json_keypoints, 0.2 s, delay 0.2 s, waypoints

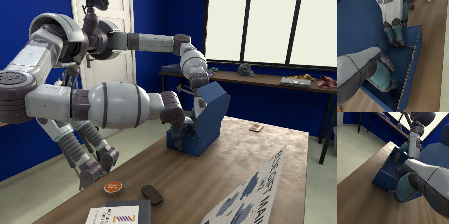R 678 -231 32, 4 10 -99, 28 96 10, 21, tips 22 40 152, 29 81 155, 5 82 154. L 717 -69 26, -8 12 -99, -49 86 15, 30, tips 22 -33 153, 30 -84 154, 5 -83 155. Base. Camera 853 -1024 461, -27 90 -33, 96 29 1
{"right": {"points": [674.1, -242.2, 151.0, 672.6, -250.3, 29.6, 684.1, -211.0, 33.8], "thumb": [21.8, 40.1, 151.8], "index": [29.4, 81.3, 154.5], "middle": [5.5, 82.0, 154.3]}, "left": {"points": [726.6, -83.8, 145.1, 704.8, -47.3, 30.1, 729.1, -90.4, 22.7], "thumb": [21.7, -33.1, 152.9], "index": [29.7, -83.9, 154.3], "middle": [5.5, -83.0, 154.7]}, "base": [0.0, 0.0, 0.000]}

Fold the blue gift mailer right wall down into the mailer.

{"right": {"points": [684.5, -212.3, 146.1, 676.0, -242.2, 29.4, 683.4, -216.8, 25.4], "thumb": [23.8, 55.8, 147.4], "index": [29.4, 68.7, 150.4], "middle": [5.7, 76.8, 152.5]}, "left": {"points": [727.2, -84.2, 133.9, 703.2, -42.7, 20.4, 730.5, -91.1, 10.9], "thumb": [21.9, -33.4, 152.0], "index": [29.8, -94.0, 156.3], "middle": [6.1, -83.6, 155.2]}, "base": [-0.1, 0.3, 0.000]}
